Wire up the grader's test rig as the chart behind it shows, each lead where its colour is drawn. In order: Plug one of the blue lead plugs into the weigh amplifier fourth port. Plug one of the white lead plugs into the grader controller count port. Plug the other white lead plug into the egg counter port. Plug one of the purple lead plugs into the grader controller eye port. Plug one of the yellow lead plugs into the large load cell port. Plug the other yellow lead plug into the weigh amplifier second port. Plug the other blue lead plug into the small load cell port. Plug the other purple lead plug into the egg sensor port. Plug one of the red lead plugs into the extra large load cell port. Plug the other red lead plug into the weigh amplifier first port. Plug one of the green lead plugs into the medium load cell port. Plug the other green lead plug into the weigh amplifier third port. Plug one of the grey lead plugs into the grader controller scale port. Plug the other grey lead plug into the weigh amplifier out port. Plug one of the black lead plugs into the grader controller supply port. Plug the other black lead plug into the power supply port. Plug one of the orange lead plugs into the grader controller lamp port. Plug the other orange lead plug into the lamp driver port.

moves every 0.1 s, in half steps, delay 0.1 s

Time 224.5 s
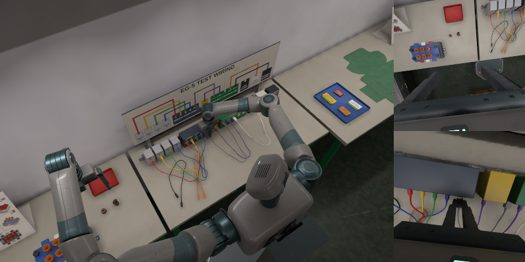C555 R505868494500600500585500552016e586777480 L390746347500600500585500553128e425703273

hold
hold
R504498500
R506498500
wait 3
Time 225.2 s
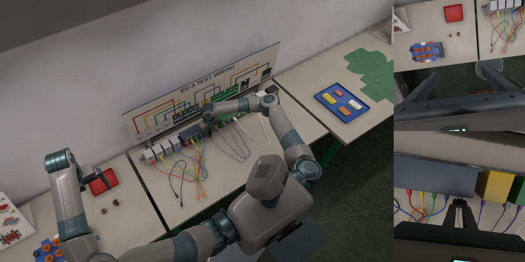C555 R505868494500600500585500552016e586777480 L390746347500600500585500553128e425703273

R498498504
R494496510
R492496514500502500500
R492498516
R492498514
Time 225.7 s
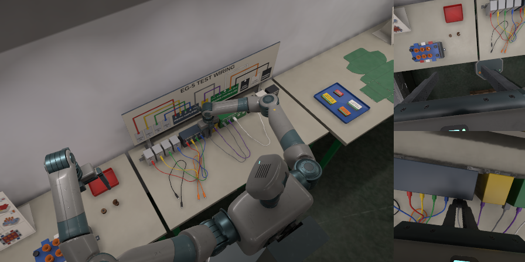C555 R504868496500600500585500552016e584777479 L390746347500600500585500553128e425703273

R494498514
R494496516
R492496518
R490496520502500502500
